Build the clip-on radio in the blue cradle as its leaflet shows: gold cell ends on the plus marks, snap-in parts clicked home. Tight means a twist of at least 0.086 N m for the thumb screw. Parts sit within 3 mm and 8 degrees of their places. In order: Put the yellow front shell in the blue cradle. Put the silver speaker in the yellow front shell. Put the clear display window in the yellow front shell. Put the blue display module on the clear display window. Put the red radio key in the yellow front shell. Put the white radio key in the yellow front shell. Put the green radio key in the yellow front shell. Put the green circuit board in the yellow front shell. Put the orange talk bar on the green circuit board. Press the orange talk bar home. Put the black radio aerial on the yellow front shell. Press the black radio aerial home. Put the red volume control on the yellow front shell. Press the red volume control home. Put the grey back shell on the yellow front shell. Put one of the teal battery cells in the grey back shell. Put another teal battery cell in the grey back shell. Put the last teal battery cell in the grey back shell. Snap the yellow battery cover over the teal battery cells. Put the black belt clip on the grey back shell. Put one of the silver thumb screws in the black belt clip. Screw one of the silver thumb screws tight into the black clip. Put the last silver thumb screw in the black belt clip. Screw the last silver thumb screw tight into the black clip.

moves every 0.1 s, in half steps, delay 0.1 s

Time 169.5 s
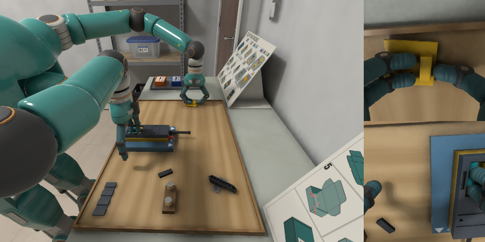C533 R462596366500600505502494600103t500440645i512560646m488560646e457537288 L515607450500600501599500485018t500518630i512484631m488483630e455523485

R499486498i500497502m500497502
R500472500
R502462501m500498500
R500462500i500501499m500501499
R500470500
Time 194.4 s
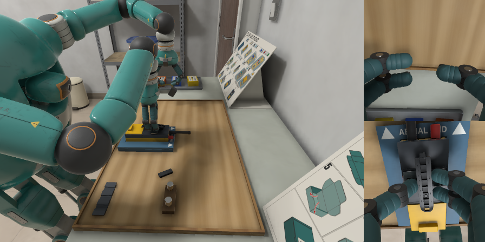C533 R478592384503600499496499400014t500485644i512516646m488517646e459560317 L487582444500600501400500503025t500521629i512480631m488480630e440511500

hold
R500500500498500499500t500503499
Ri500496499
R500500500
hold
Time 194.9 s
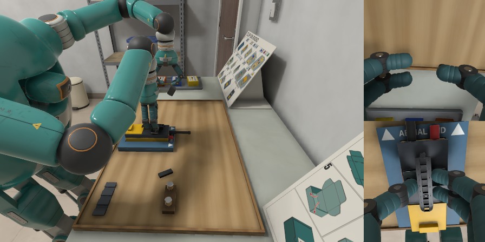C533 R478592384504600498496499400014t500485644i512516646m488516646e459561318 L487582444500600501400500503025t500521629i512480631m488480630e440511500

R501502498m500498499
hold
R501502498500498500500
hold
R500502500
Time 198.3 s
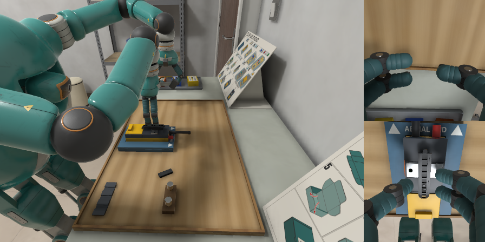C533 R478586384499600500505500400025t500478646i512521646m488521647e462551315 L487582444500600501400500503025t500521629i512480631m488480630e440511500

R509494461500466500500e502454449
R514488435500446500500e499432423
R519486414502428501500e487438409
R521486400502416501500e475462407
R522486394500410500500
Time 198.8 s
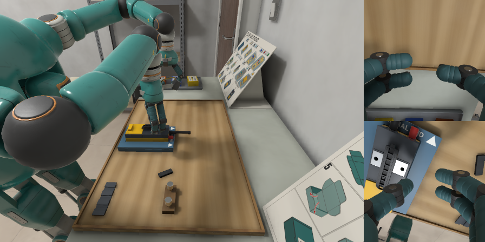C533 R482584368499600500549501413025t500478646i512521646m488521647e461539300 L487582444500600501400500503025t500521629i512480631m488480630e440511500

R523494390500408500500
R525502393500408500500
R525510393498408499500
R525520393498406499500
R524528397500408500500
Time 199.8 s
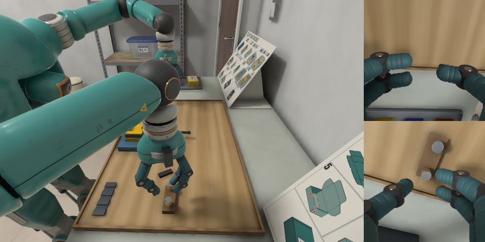C533 R493591319499600500593501537025t500478646i512521646m488521647e441537266 L487582444500600501400500503025t500521629i512480631m488480630e440511500

R501500498500498500500
hold
R500500500
R500502500
R500508500
R500518500e499500498
R500524500
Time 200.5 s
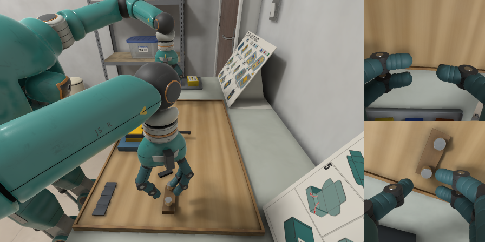C533 R493592319499600500592501539025t500478646i512521646m488521647e441537265 L487582444500600501400500503025t500521629i512480631m488480630e440510500

R500524500
R500522500
R500522500
R500518500
R500510500
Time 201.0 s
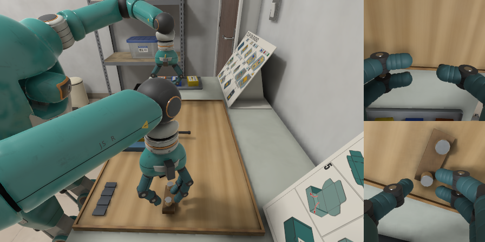C533 R493598319499600500592501539025t500478646i512521646m488521647e441539265 L487582444500600501400500503025t500521629i512480631m488480630e440511500

R500504500
hold
hold
hold
Rt500506500i500495500m500495500
hold
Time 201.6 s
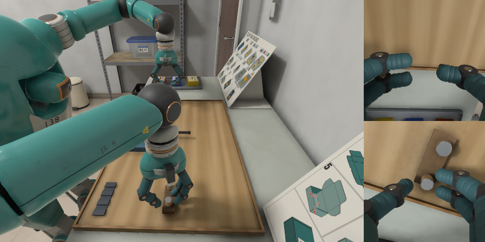C533 R493599319499600500592501539025t500478646i512521646m488521647e441539265 L487582444500600501400500503025t500521629i512480631m488480630e440511500

Rt500506500m500495500
Rt500506500i500495500m500495500
Rt500506500i500495500m500495500
Rt500506500i500495500m500495500
Rt500506500i500495500m500494500
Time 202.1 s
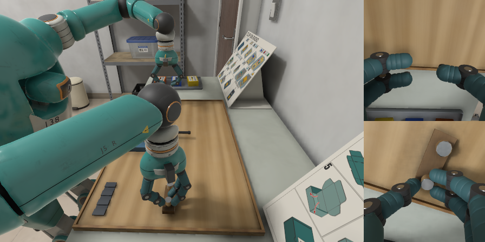C533 R493599319499600500592501539009t500488646i512513647m488513647e441539265 L487582444500600501400500503025t500521629i512480631m488480630e440511500

Rt500502499i500499500m500498499
Rt500505497i500497498m500496498
Rt500507496i500495498m500494497
Ri500495498
Rt500507497
Ri500495498
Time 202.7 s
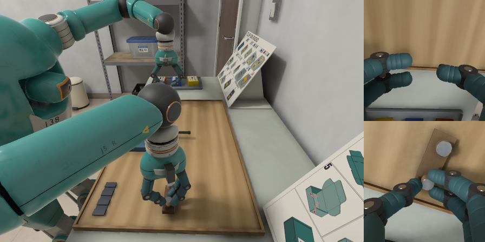C533 R493599319499600500592501539006t500489645i512512647m488512647e441539265 L487582444500600501400500503025t500521629i512480631m488480630e440511500

hold
hold
R500496500
R500492500
R500486500
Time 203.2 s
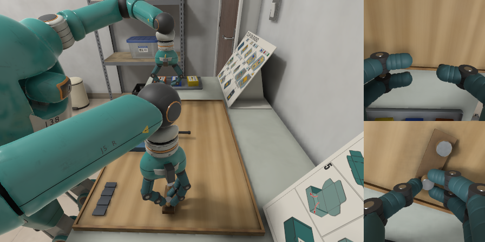C533 R493599319499600500592501539006t500489645i512512646m488512647e441539265 L487582444500600501400500503025t500521629i512480631m488480630e440511500

R500480500
R499478502501496498500
R500478508501486498500
R496462522500466500500
R493444538499444502500
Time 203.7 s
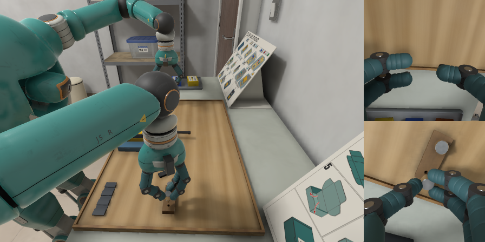C533 R493594319500600500590500543006t500489645i512512646m488512647e441537265 L487582444500600501400500503025t500521629i512480631m488480630e440511500

R491442552500424500500
R489456559500408500500
R489476561500404500500
R488490563500402500500e529494536
R489498561500404500500
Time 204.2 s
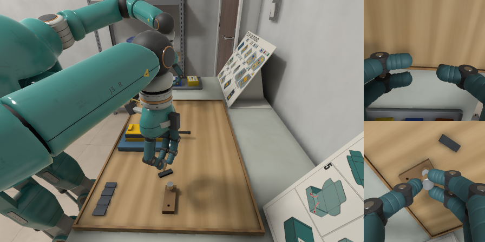C533 R491582333499600500540500592006t500489645i512512646m488512647e447534272 L487582444500600501400500503025t500521629i512480631m488480630e440511500

R488500563500402500500
R489502561500404500500
R490500562501402498500
R490500562501402498500
R488500563500402500500
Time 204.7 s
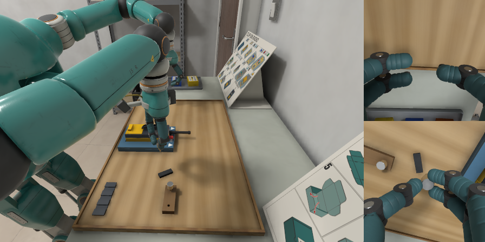C533 R487582350499600500452499588006t500489645i512512646m488512647e455534283 L487582444500600501400500503025t500521629i512480631m488480630e440511500

R488500563500404500500e522494548
R489500561500404500500
R489500561500404500500
R489502561500402500500
R489498561501402498500
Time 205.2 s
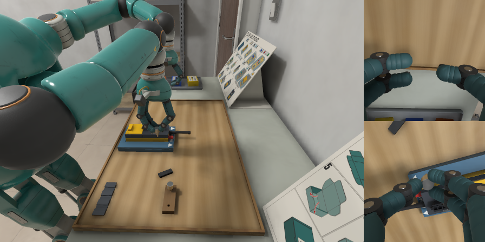C533 R484582366499600500401499517006t500489645i512512646m488512647e460534296 L487582444500600501400500503025t500521629i512480631m488480630e440510500

R488500563501402498500
R489500561500404500500
R489500559500406500500
R489500553502416501500
R492502543502430501500
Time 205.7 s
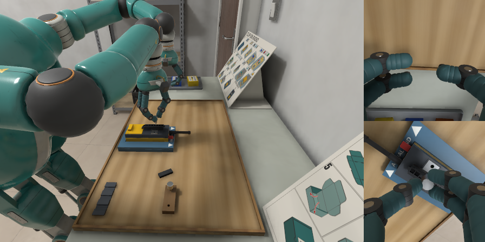C533 R481582381499600500420499440006t500489645i512512646m488512647e464534311 L487582444500600501400500503025t500521629i512480631m488480630e440510500

R494508527500456500500
R498516514501480498500
R499518504501492498500
R500516500500498500500
hold
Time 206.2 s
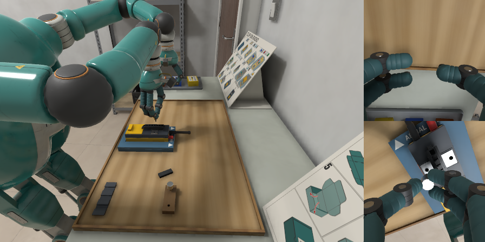C533 R479584390500600500455500411006t500489645i512512646m488512647e465535317 L487582444500600501400500503025t500521629i512480631m488480630e440510500

R500502500
hold
hold
R500506500
R500512500e501498498
R500514500
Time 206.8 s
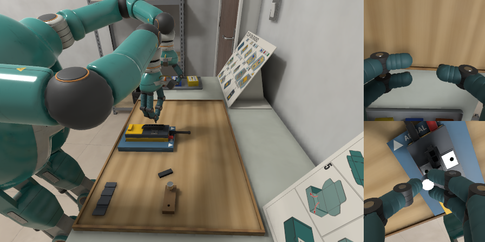C533 R479586390499600500455500411006t500489645i512512646m488512647e465536316 L487582444500600501400500503025t500521629i512480631m488480630e440510500

R502512499
R501510498
R500506500
hold
R500502500
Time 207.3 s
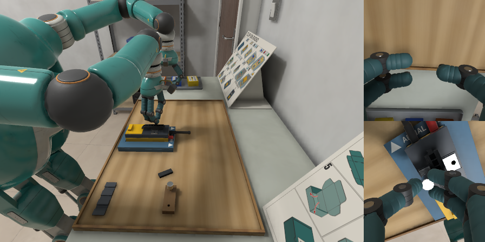C533 R479589390499600500455500411006t500489645i512512646m488512647e465536316 L487582444500600501400500503025t500521629i512480631m488480630e440511500

hold
hold
R501500498500544500500
R501498498500590500500
R501500498500608500500
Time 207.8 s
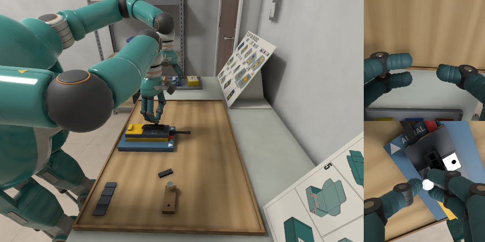C533 R480589390499600500444500417006t500489645i512512646m488512647e465537316 L487582444500600501400500503025t500521629i512480631m488480630e440511500

R501500498500610500500
R501500496500610500500t500504498i500497499m500496498
R499498498500608500500t500505498m500495498
R499498498500610500500t500506498i500496499
R499500498500612500500e501504498
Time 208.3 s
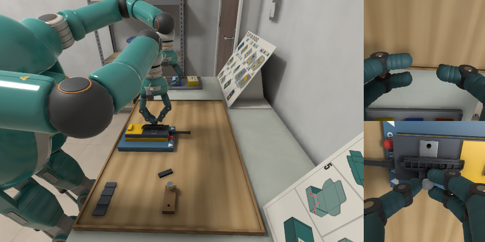C533 R480589389500600500400500493006t500489645i512512646m488512646e464539316 L487582444500600501400500503025t500521629i512480631m488480630e440511500

R501500498500610500500i500495498
R499498498502610501500t500507497m500495498
R498500499502610501500t500505499i500497499m500496499
R498500499500610500500t500505498e501494498
R498500499499610502500t500506498i500496499e502480499
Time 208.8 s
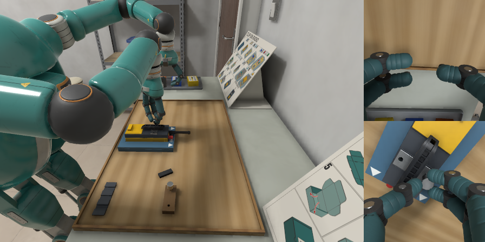C533 R479589388500600500451500587005t500489646i512511646m488511646e464542315 L487582444500600501400500503025t500521629i512480631m488480630e440511500

R498500499500610500500t500507497i500496498m500495498
R499500502500610500500t500506497m500496498
R498500501502610501500t500507497m500495498
R499500502502610501500t500505498i500497499m500497499
R499498502500610500500e499500502
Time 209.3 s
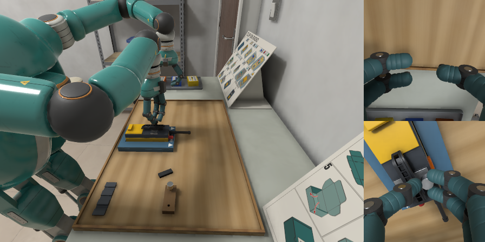C533 R479589388499600500548500588005t500489646i512511646m488511646e464541315 L487582444500600501400500503025t500521629i512480631m488480630e440511500

R499498504500610500500t500506498m500496499e502480501
R499500504500610500500t500507497i500496498
R501500502500612500500m500495498e501498502
R501500502500612500500
R501498502500612500500i500496499
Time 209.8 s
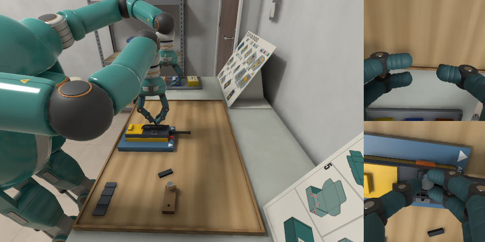C533 R478589389499600500600501505005t500489646i512511646m488511647e464540316 L487582444500600501400500503025t500521629i512480631m488480630e440511500

R501498502500610500500m500496498
R501500502500610500500e500492500
R502500501500610500500e502480499
R504498501500608500500
R504500501500602500500
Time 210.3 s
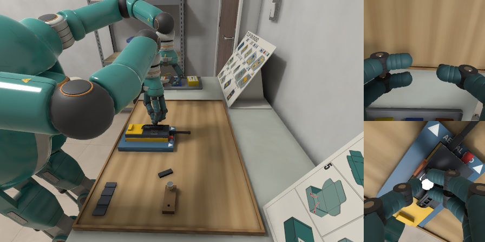C533 R479589389499600500555500417005t500489646i512511646m488511646e464540316 L487582444500600501400500503025t500521629i512480631m488480630e440510500

R502500501500566500500
hold
hold
hold
R500496500500498500500t500504498i500498499m500498499
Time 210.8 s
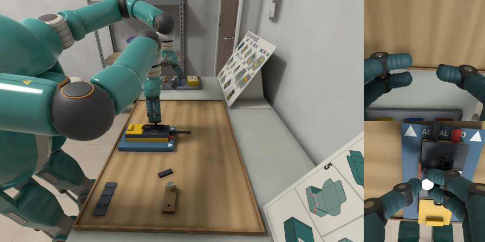C533 R479589390499600500510500400005t500489646i512511646m488511646e464541317 L487582444500600501400500503025t500521629i512480631m488480630e440511500

R500492500500492500500t500499500i500499500m500500501
R500490500500478500500t500498500i500501500m500501500
R498492499500462500500t500497500i500503500m500503500
R498498499500434500500t500494500i500505500m500505500e501486496
R498500499500406500500i500504500m500504500
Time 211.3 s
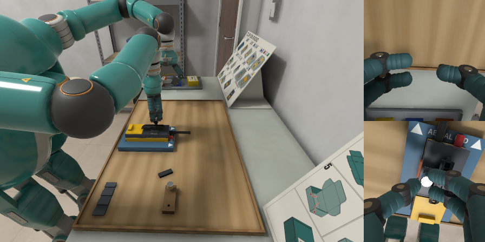C533 R479588390499600500525500403008t500487646i512512646m488512647e464540317 L487582444500600501400500503025t500521629i512480631m488480630e440511500

R499498498500394500500
R499500498500390500500t500499500
R499500498500392500500
R499500498500390500500
R499500498500388500500e502488494
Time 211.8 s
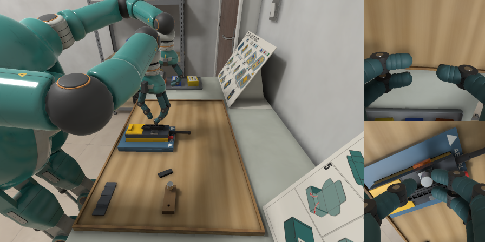C533 R478587389499600500596501473016t500483646i512516646m488516647e464538316 L487582444500600501400500503025t500521629i512480631m488480630e440511500

R501500498500390500500
R501500498500390500500
R501498498500390500500
R501500498500390500500
R502500499500390500500
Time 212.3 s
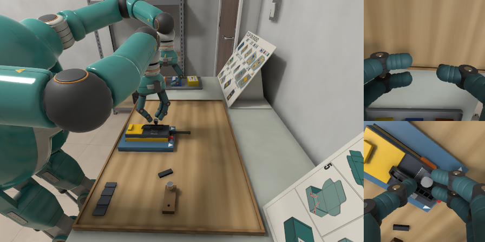C533 R478587389499600500573501568016t500483646i512516646m488516647e465536315 L487582444500600501400500503025t500521629i512480631m488480630e440511500

R504500499500390500500e499490496
R504500499500390500500
R502500499500390500500
R500502500500390500500
R502500501500390500500
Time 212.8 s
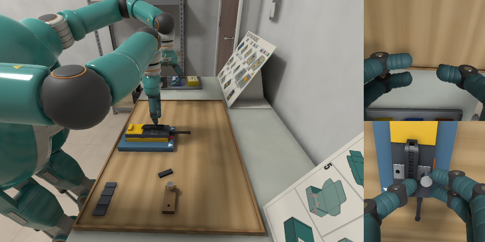C533 R479587388499600500480500598016t500483646i512516646m488516647e465534315 L487582444500600501400500503025t500521629i512480631m488480630e440511500

R501500502500390500500e502490501
R501500502500392500500
R501498502500392500500
R501498502500390500500
R501500502500390500500
